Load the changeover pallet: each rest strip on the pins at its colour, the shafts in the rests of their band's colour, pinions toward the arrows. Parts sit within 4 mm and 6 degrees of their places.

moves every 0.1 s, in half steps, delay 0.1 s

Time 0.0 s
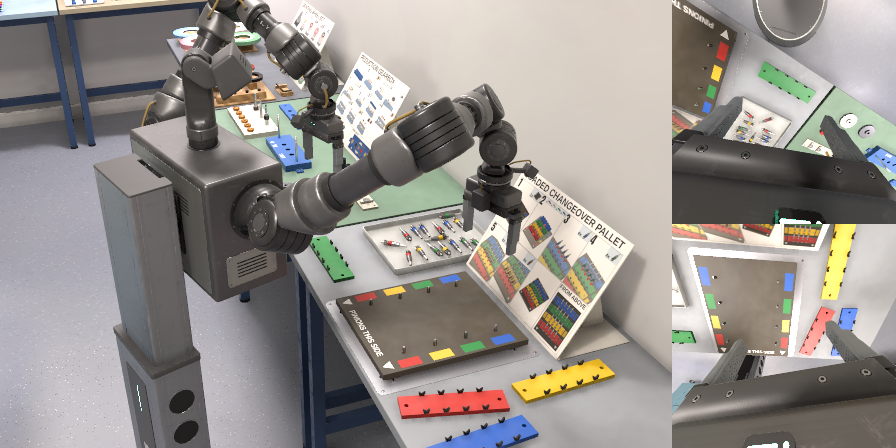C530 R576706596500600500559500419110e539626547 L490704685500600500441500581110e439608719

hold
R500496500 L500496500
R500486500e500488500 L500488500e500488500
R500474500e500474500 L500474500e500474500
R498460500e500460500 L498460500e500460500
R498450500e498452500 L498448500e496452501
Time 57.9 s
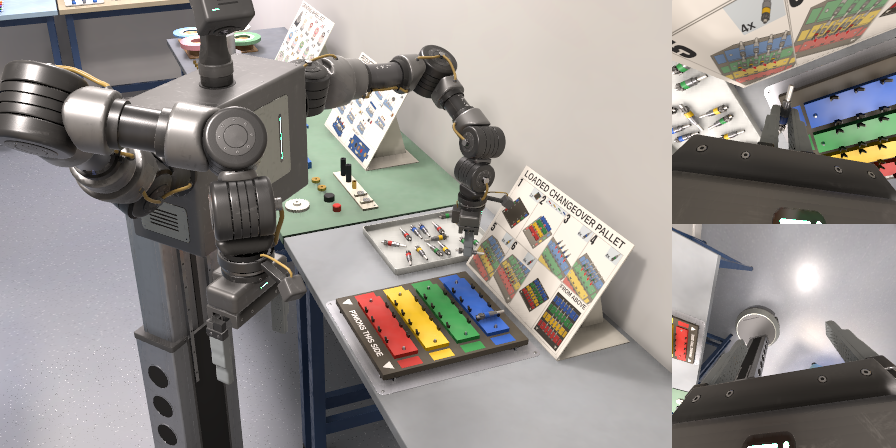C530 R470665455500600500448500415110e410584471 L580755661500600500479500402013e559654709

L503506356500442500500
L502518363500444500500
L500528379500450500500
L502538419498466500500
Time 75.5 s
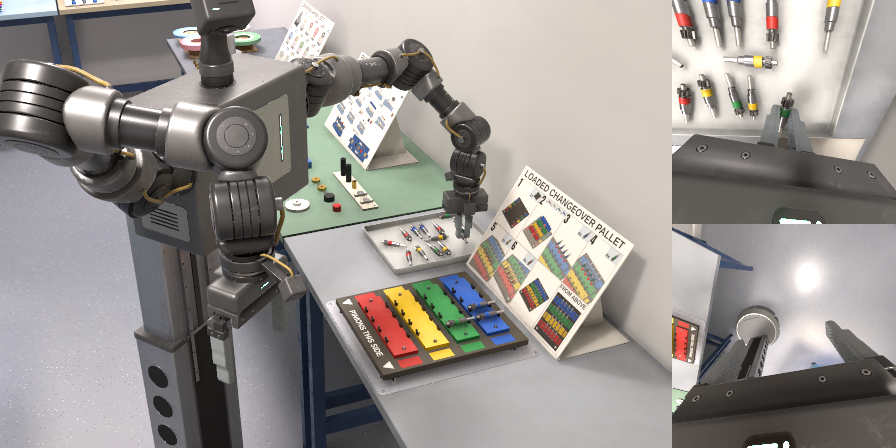C530 R470665456500600500448500415110e410584471 L582766704500600500600500504013e544653727

L456478427500616502500
L460480427500616502500
L462482426498616502500
L464484426498616500500
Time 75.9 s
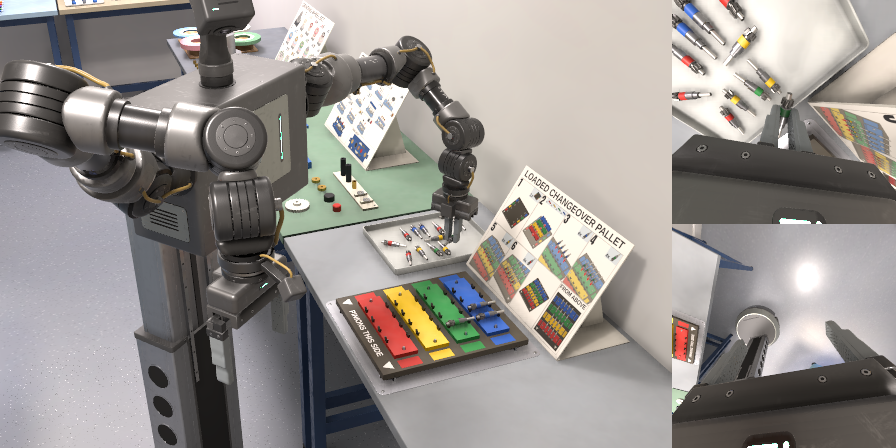C530 R470665456500600500448500415110e410584471 L573761690500600500574500432013e544652727

L468484424498616500500e529504472
L470486423500616500500
L474486423500616500500
L476490422500616502500
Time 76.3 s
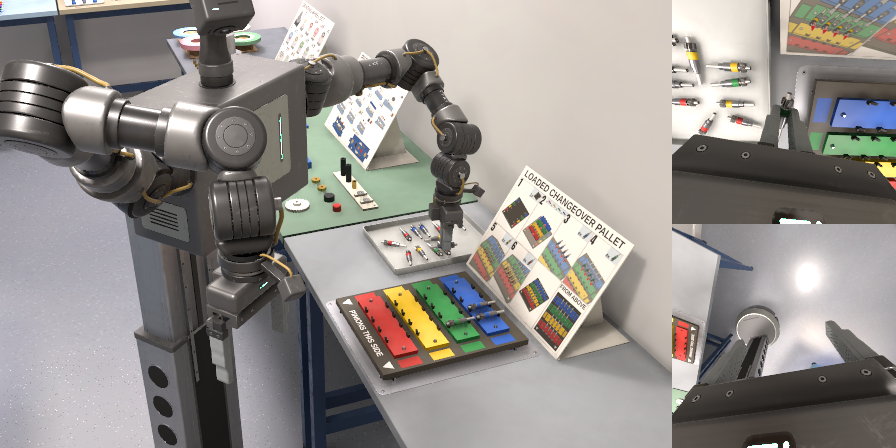C530 R470665456500600500448500415110e410584471 L567758675500600500505500400013e549653722

L482490422500618500500
L482492422500616500500
L484492421500616500500e546510434
L487494419500616502500e547510427
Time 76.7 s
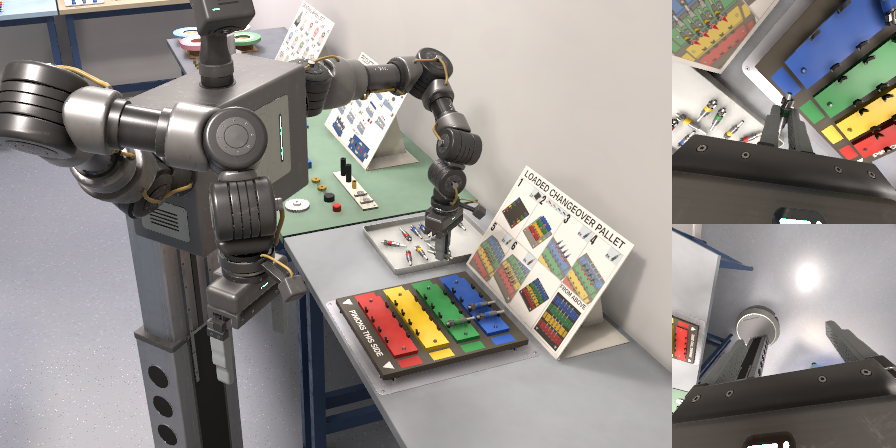C530 R470665456500600500448500415110e410584471 L563756660500600500433500426013e556657713

L491496418500616500500e546506421
L493498418500614500500e542510420
L497500418500616500500
L501500415500616500500
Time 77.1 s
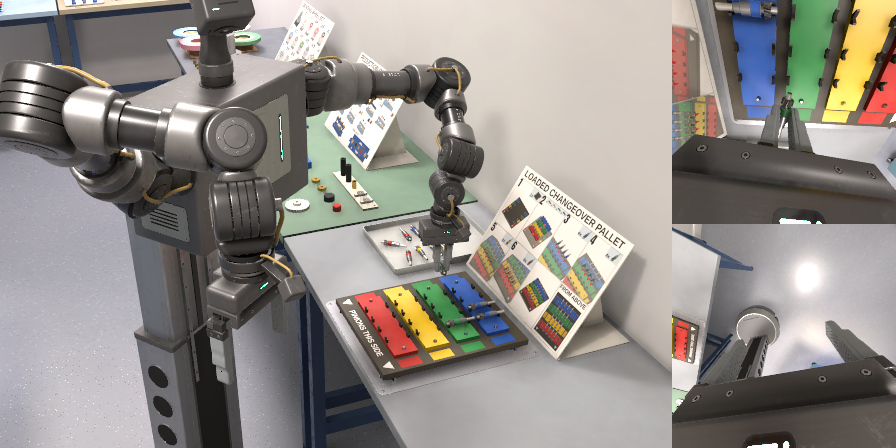C530 R470665455500600500448500415110e410584471 L561755645500600500400500493013e565658698

L503504415500618500500
L505508415500616500500
L509516418500612500500e521510413
L512524424500602500500e516510421
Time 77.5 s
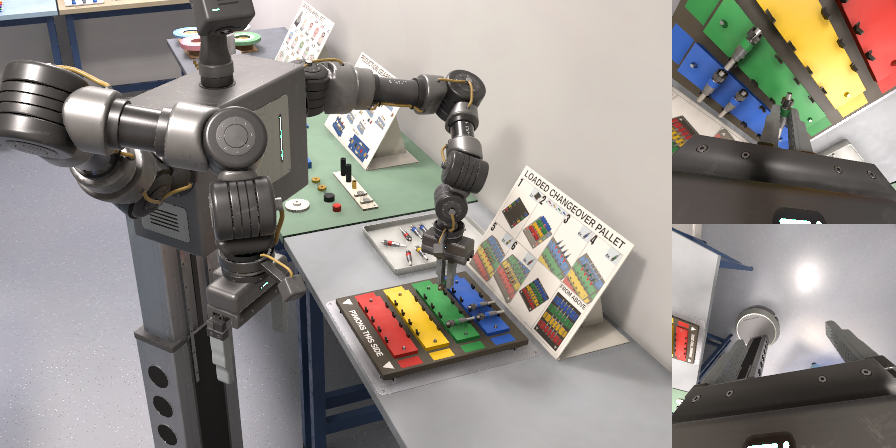C530 R470665456500600500448500415110e410584471 L561756629500600500424500565013e571661682

L511534448500570500500e508514440
L507540473498538500500
L501530494
L500516500498504500500
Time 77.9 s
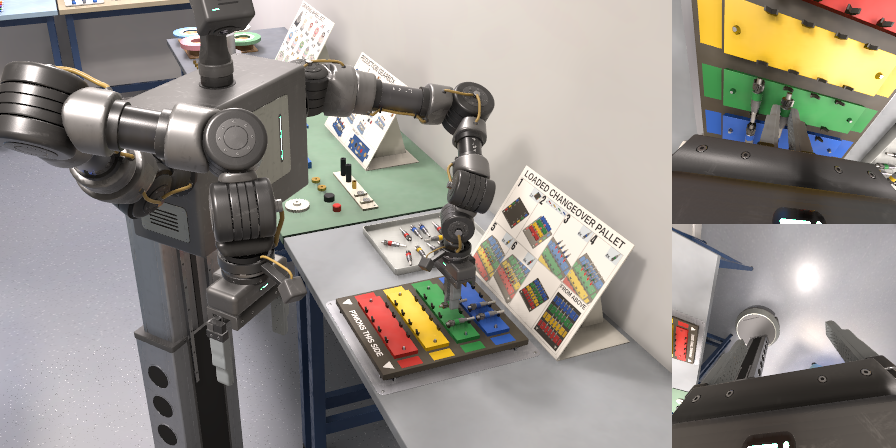C530 R470665455500600500448500415110e410584471 L563762617500600501465500594013e573663670

L500504500
hold
hold
hold
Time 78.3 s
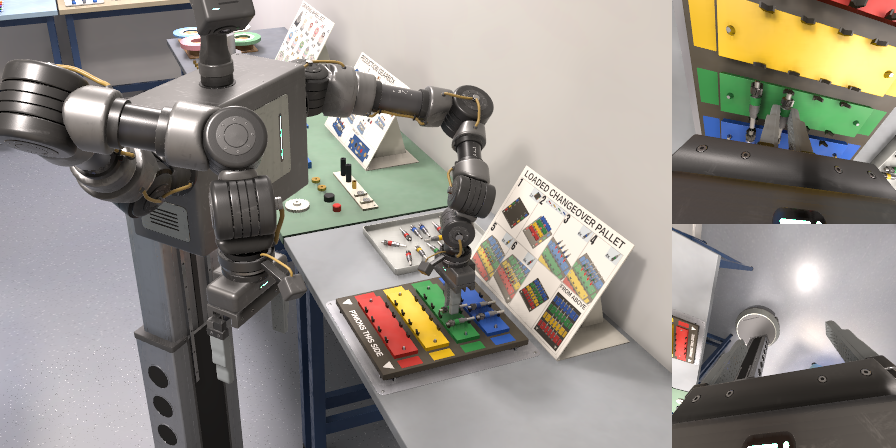C530 R470665456500600500448500415110e410584471 L563764617500600500467500594013e573665670

hold
L498508500
L496514501
L496514501
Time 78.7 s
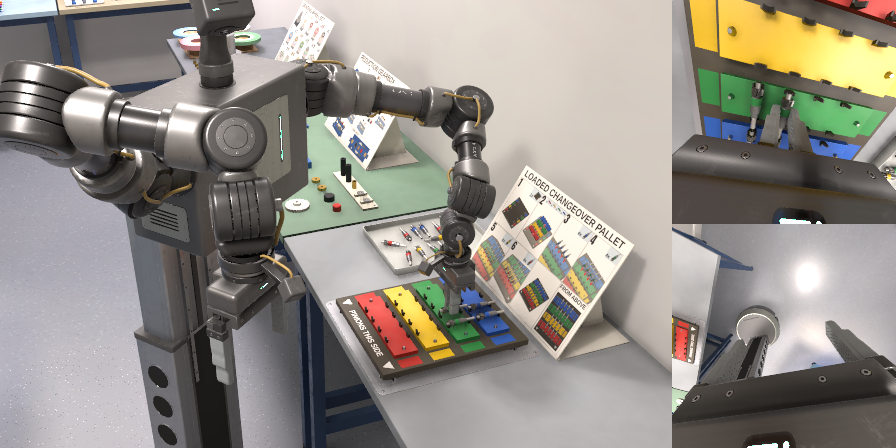C530 R470665455500600500448500415110e410584471 L563765617500600500467500594013e573665669

L498508500502500500511
hold
L500502500
hold
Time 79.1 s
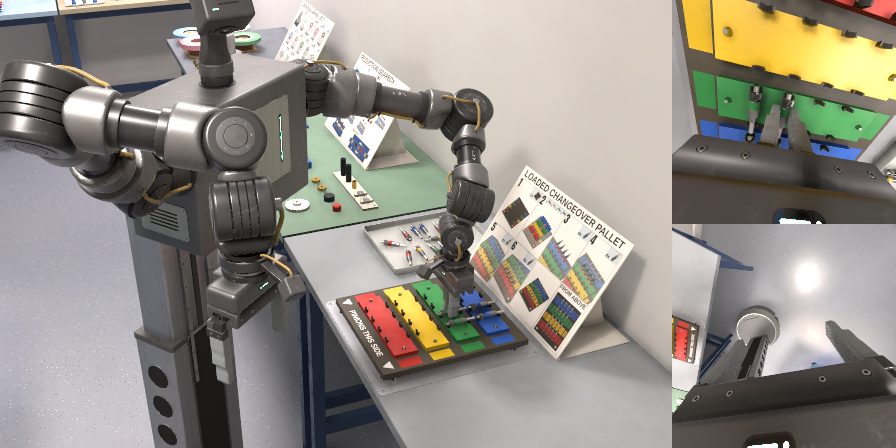C530 R470665455500600500448500415110e410584471 L563767617500600501467500594018e573666668

L500496500
L500472502
L499446510500494500500
L495440553500472500500
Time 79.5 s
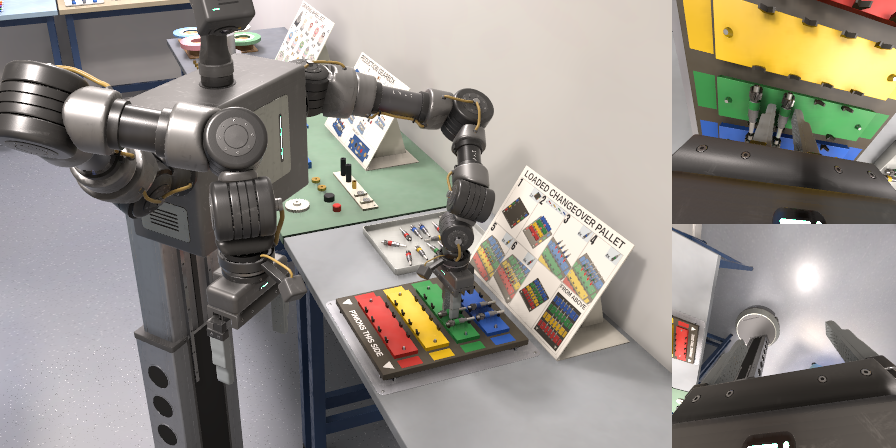C530 R470665456500600500448500415110e410584471 L563765617500600501467499594024e573666668

L489452600500446500500
L486476637500428500500
L485494647498420500500
L485508647500420500500
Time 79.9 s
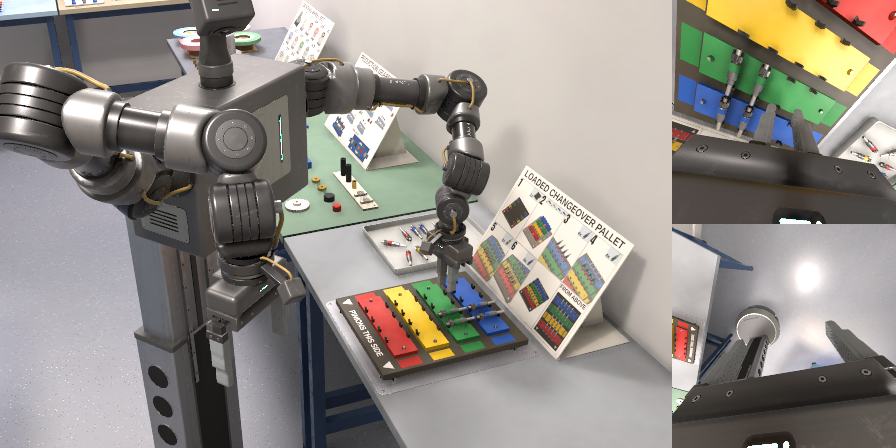C530 R470665455500600500448500415110e410584471 L561756632500600501441500581024e570659686

L485512645500420500500
L486514643500420500500
L484516643500420500500
L485520645500422500500
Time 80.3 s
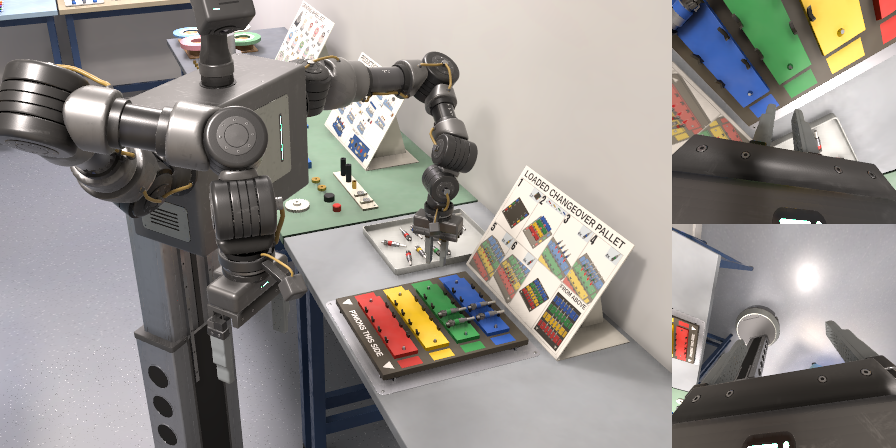C530 R470665456500600500448500415110e410584471 L559758661500600500408500539024e556657713

L485526645500422500500
L488530637500426500500
L490534620500434500500
L492538580500456500500
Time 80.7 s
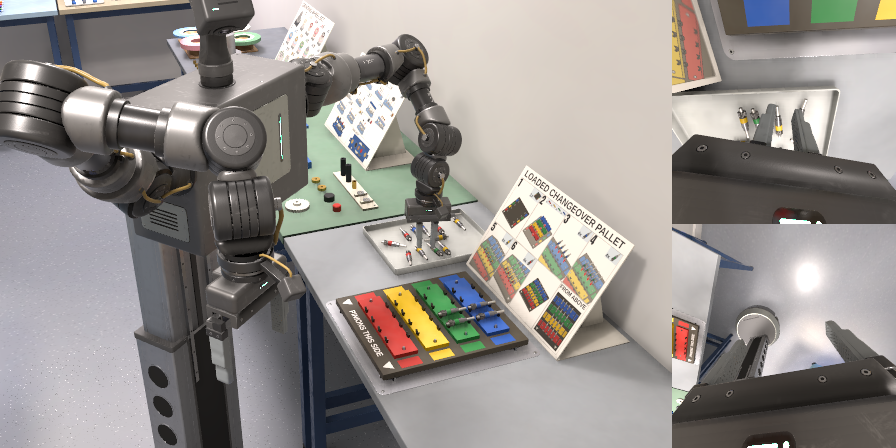C530 R470665456500600500448500415110e410584471 L556763688500600500401500488024e540651730

L495538539500478500500
L499528510
L500516502
hold
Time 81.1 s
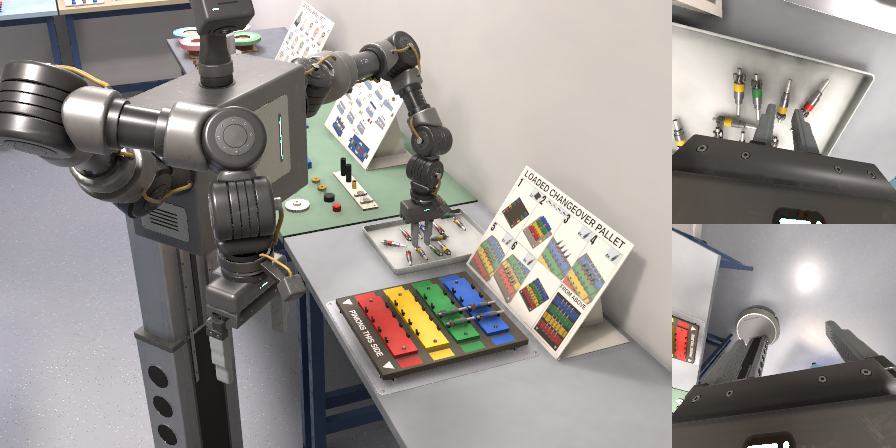C530 R470665456500600500448500415110e410584471 L555769699499600500405499468024e537651733

hold
hold
hold
hold
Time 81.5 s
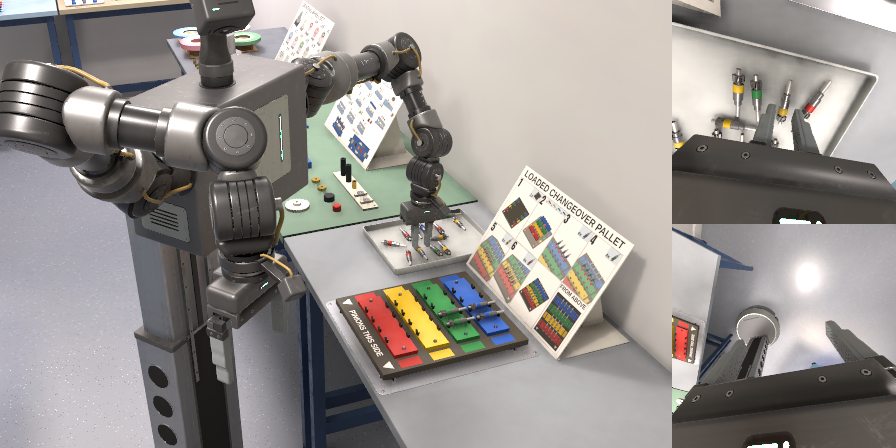C530 R470665456500600500448500415110e410584471 L555770699500600500405500468024e537651732

L502518500500498500500
L502532500500496500500
L500532500
L500518500
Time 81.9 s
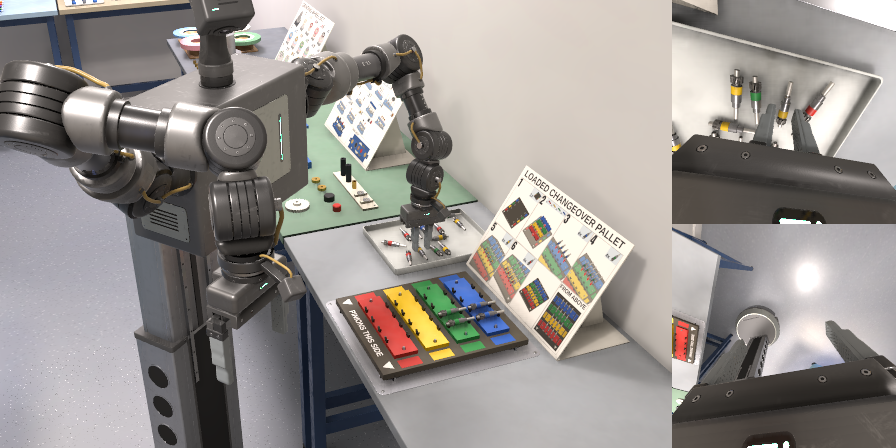C530 R470665455500600500448500415110e410584471 L555773699500600500406500467024e539653731

L500508500
hold
hold
L500500500500500500483
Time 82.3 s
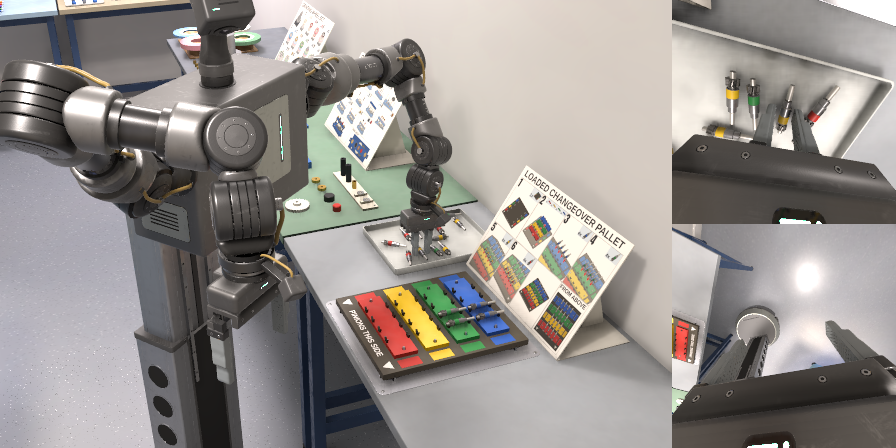C530 R470665456500600500448500415110e410584471 L555776699500600500406500467024e540654730

hold
hold
hold
hold
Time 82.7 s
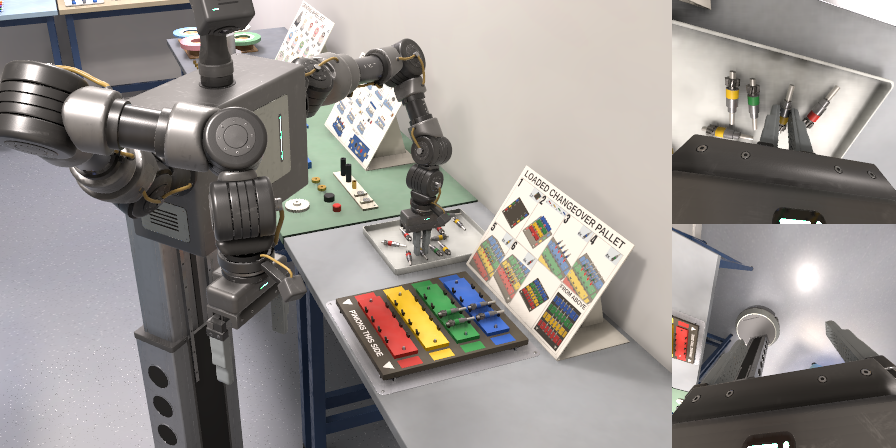C530 R470665455500600500448500415110e410584471 L555776699499600500406499467013e540654730

hold
L500470498
L498440488500494500500
L497422448500476500500
L494426404502456500500
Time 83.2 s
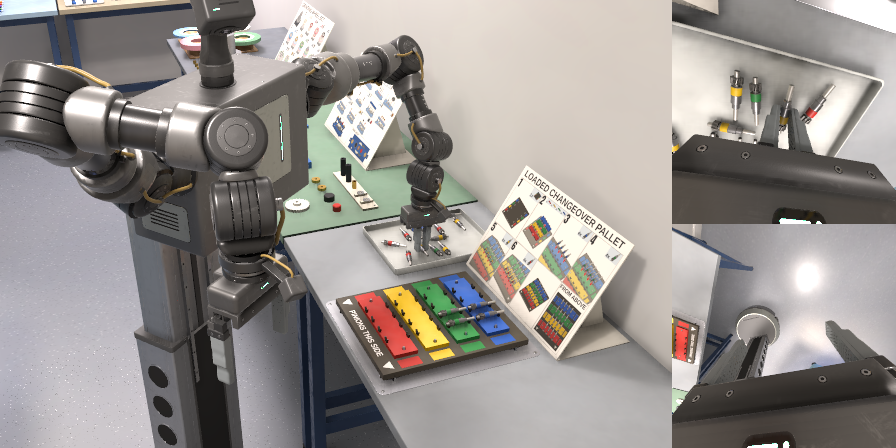C530 R471665456500600500448500415110e410584471 L555771698500600500406500466013e538651732

L491438368502442500500e557514454
L491454356502434500500
L494466349500432500500
L493476352500432502500
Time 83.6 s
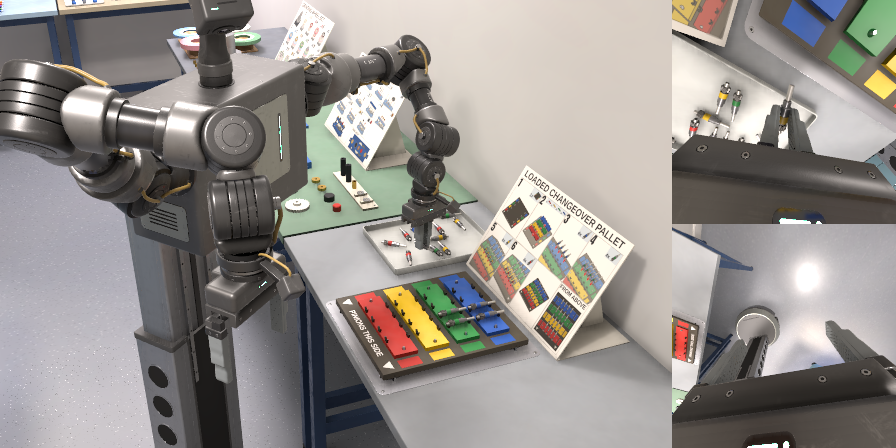C530 R470665456500600500448500415110e410584471 L553758676500600500423500436013e545652726

L490482350500430500500
L488486350500430500500e589528351
L488490348500428500500e580520340
L488496348500428500500e565518330
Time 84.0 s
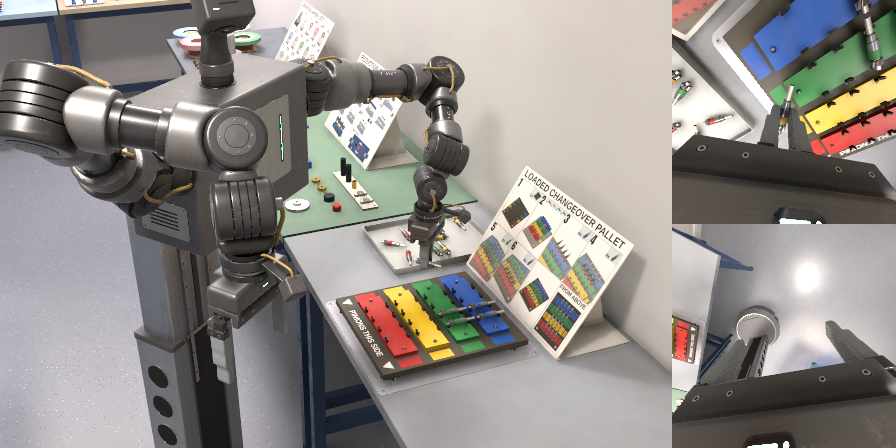C530 R470665456500600500448500415110e410584471 L552755648500600500459500409013e563659702

L488504348500428500500e552506324
L489510352500432500500e534504328
L492522362500436500500e514518347
L490532378500442500500e498536373
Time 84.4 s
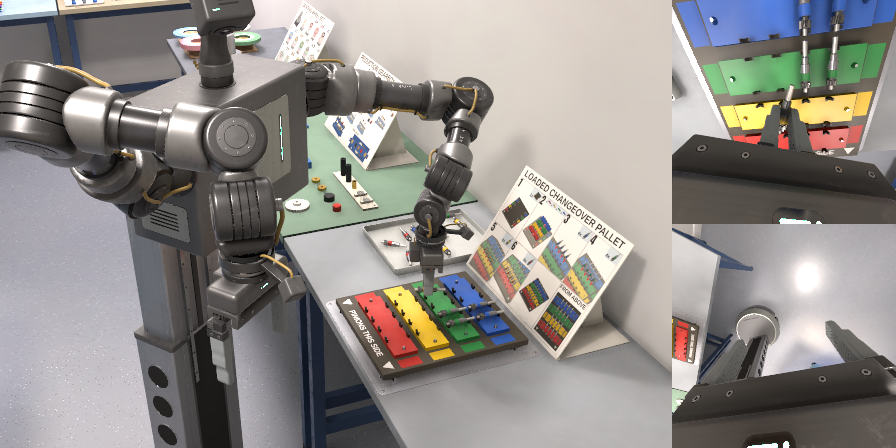C530 R470665455500600500448500415110e410584471 L550755619500600500505500400013e574661669

L494542420500460500500e492538420
L497542462
L499532494498494500500
L500518502
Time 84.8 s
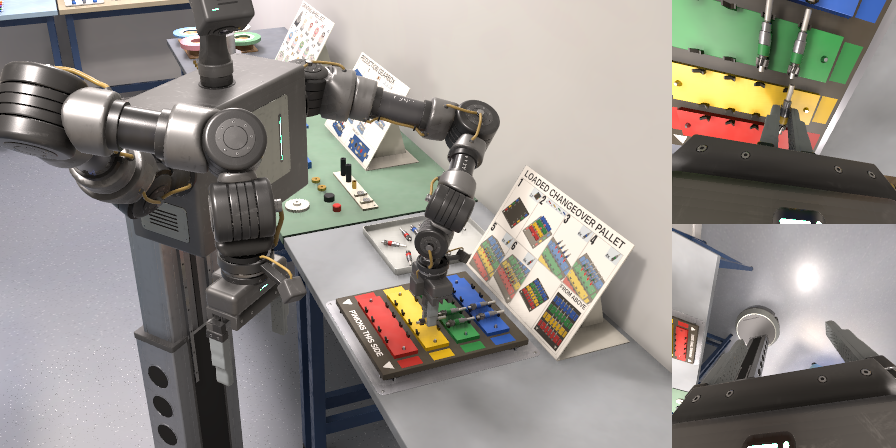C530 R470665455500600500448500415110e410584471 L549762601499600501532501405013e573667651

hold
hold
hold
L500506498
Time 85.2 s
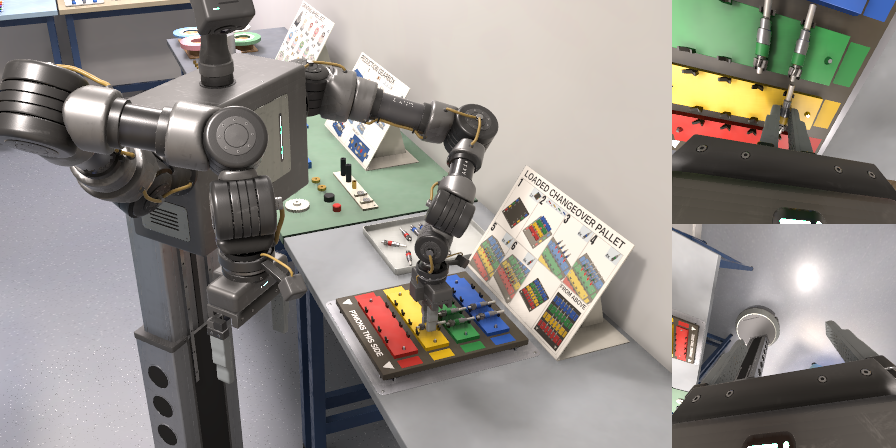C530 R470665456500600500448500415110e410584471 L549764602499600500533500406013e573669651

L500514500500500498500
L498514502
L500508502500500500511
L500502500500500500500
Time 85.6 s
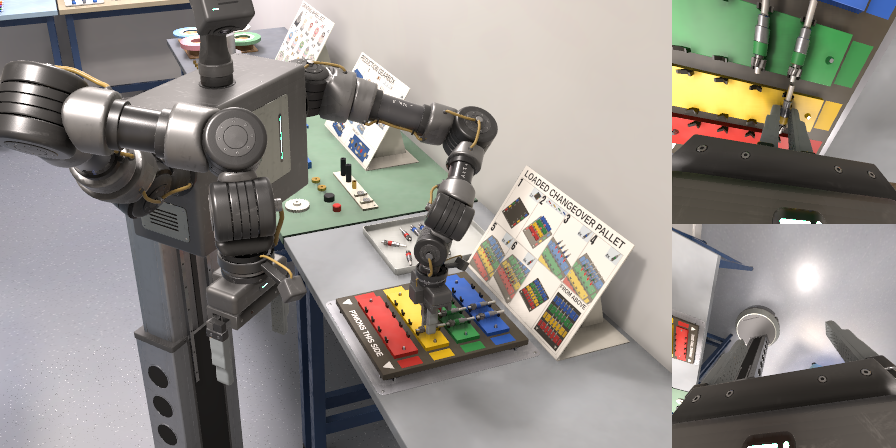C530 R470665455500600500448500415110e410584471 L549766602500600500533500406013e572670651

hold
hold
L500496500
L501472504
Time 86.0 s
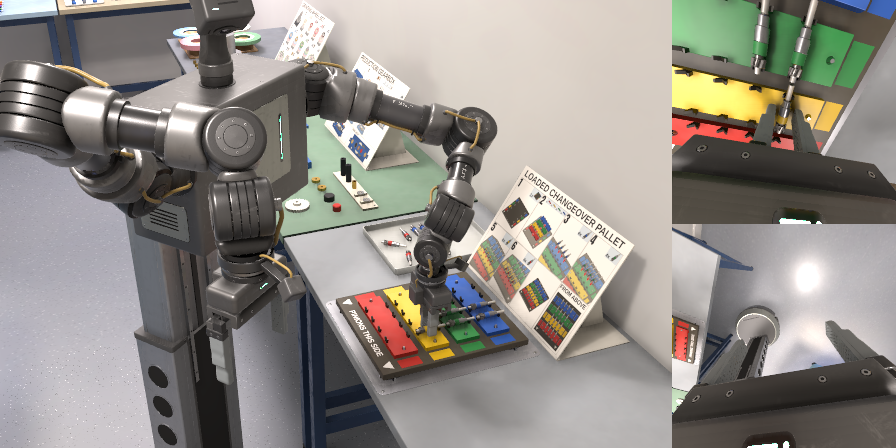C530 R470665455500600500448500415110e410584471 L549767601500600500533500406024e572671651

L504446514500496500500
L515440556500482500500
L528456603500468500500
L538476636500458500500
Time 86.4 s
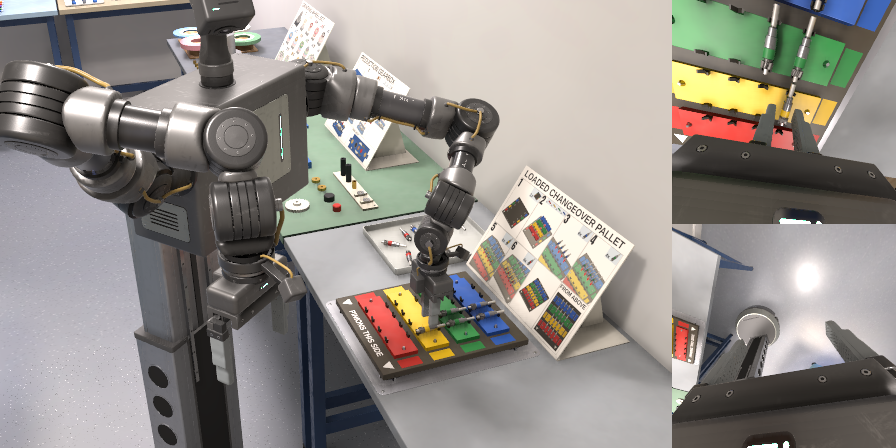C530 R470665455500600500448500415110e410584471 L550759605500600500537500407024e574666655

L539490646500454500500e480470658
L539498646500454502500
L539500642500454502500
L539502642502454500500
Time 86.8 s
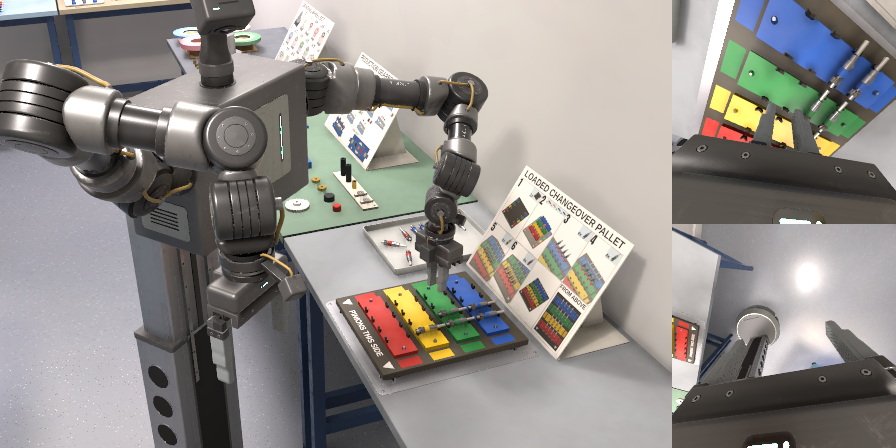C530 R470665456500600500448500415110e410584471 L557756632500600500562499421024e571660685

L539504642502454500500
L539508642500454500500
L539508644500456500500
L539510644500456500500
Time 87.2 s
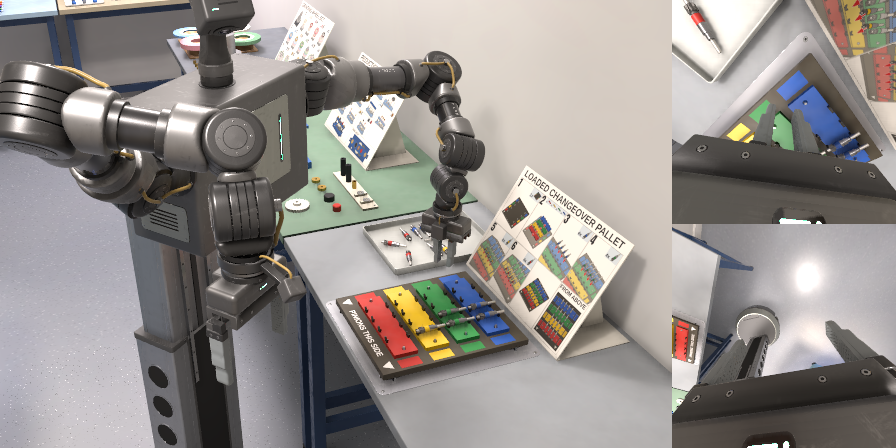C530 R470665455500600500448500415110e410584471 L564757659500600500583500444024e558656711

L539510644500454500500
L539512642500454500500
L539512640502456498500
L541512642502454498500
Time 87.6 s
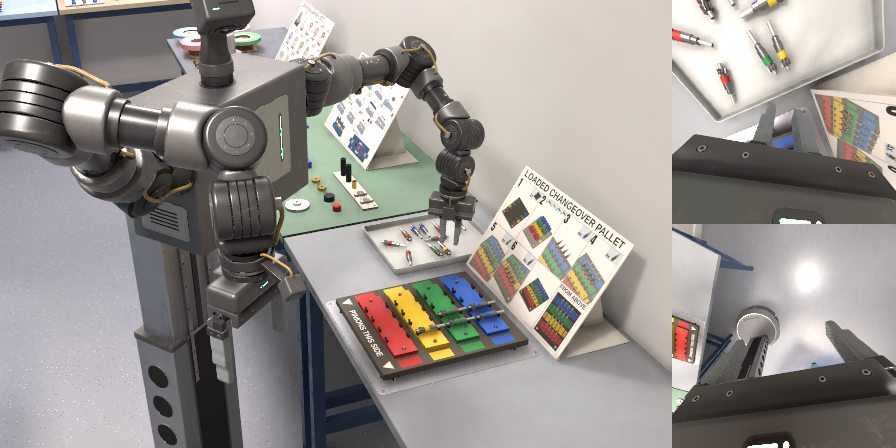C530 R470665456500600500448500415110e410584471 L572759686499600500596501471024e545651726

L539514642502454500500
L539516644500454500500
L539518642500456500500
L538520634500458498500
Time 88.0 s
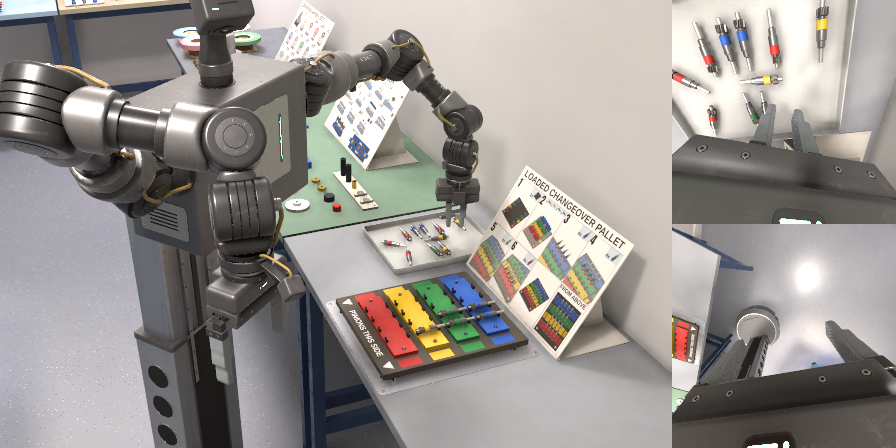C530 R470665456500600500448500415110e410584471 L579762714499600500600501501024e539649732

L534524619502462498500
L523532582502474498500
L512536543502486500500
L506528511
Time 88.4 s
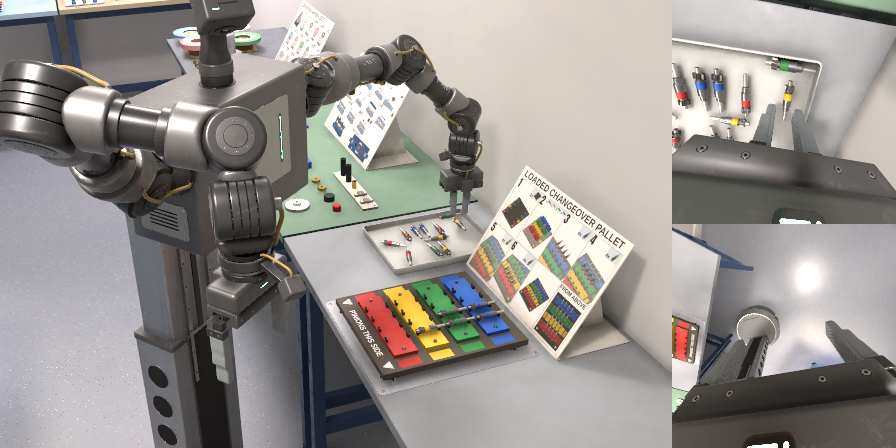C530 R470665456500600500448500415110e410584471 L585766737500600500597500526024e541653730

L502514502e509506491
Le505496495
L500500498
hold
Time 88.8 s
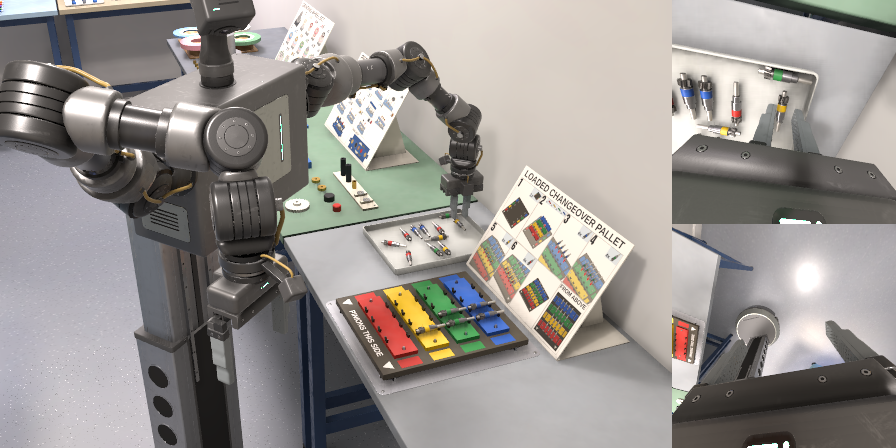C530 R470665455500600500448500415110e410584471 L586770738500600500596500528024e543655727

hold
hold
L499504494500494500500
L496508488500490500500
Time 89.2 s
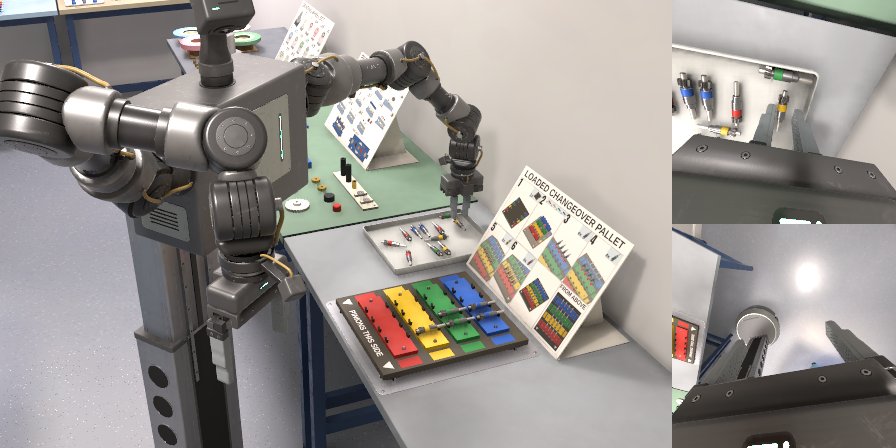C530 R470665456500600500448500415110e410584471 L586770738500600500596500528024e543655727

L496518488500490500500
L499528494
L500526498
L500518500
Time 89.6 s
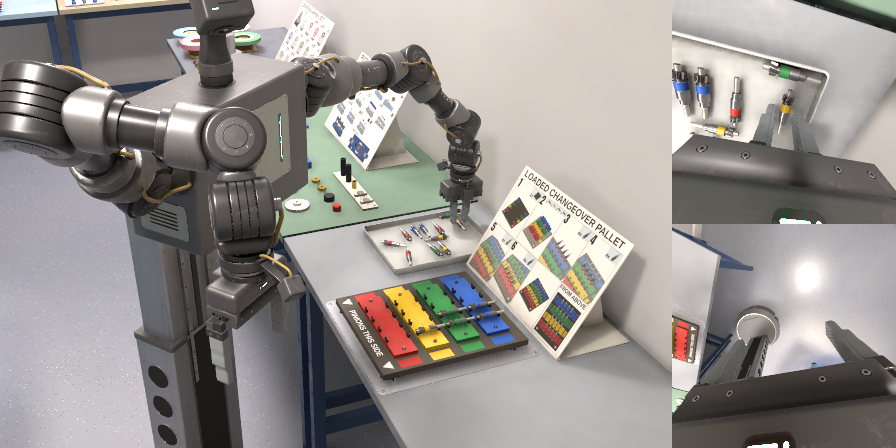C530 R470665455500600500448500415110e410584471 L586774737500600500594500533024e544657726

hold
hold
hold
L500498500500500498483
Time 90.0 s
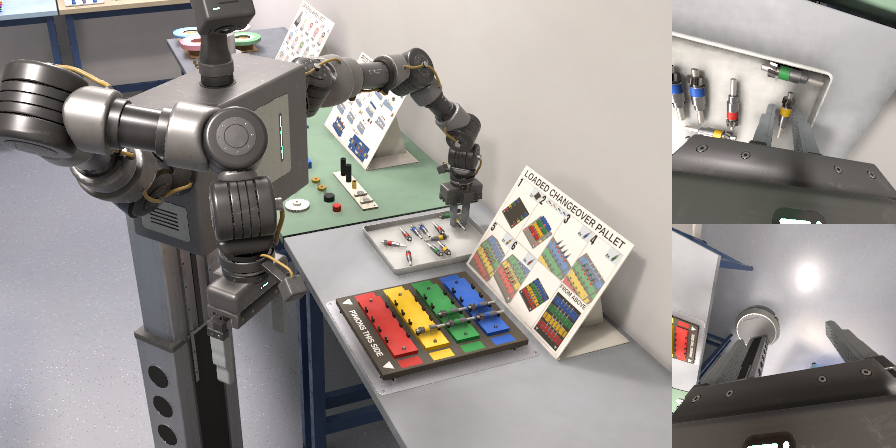C530 R470665456500600500448500415110e410584471 L585776737500600500595500533024e545658725

hold
hold
hold
hold
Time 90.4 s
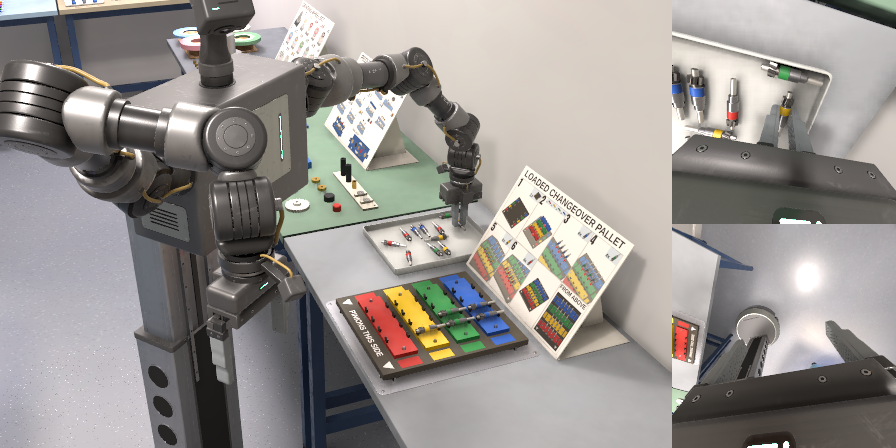C530 R470665456500600500448500415110e410584471 L586775737501600500595499533013e544658725

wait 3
L497472494500506500500
L494446485500518500500
L486438451498552500500
L473450417498588502500
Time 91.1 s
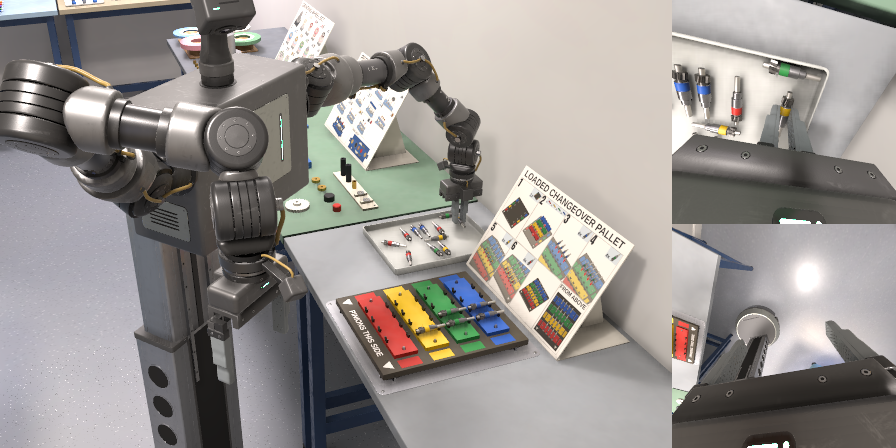C530 R471665456500600500448500415110e410584471 L585771736501600500596499528013e542654728

L466464396500610502500
L465472390500616500500
L465478390500618500500
L466480392498618502500
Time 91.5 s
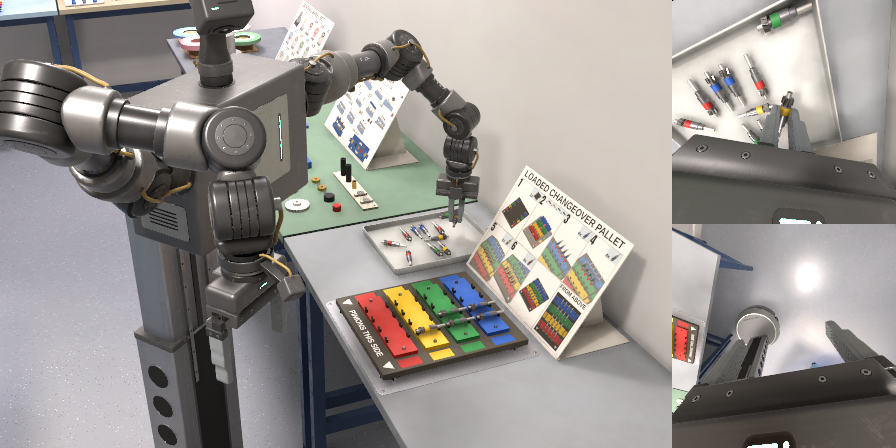C530 R470665456500600500448500415110e410584471 L580763718500600500594500465013e538649732

L466482394500616502500
L466484394500616502500
L464484392500616500500
L466486392498616500500e536510469
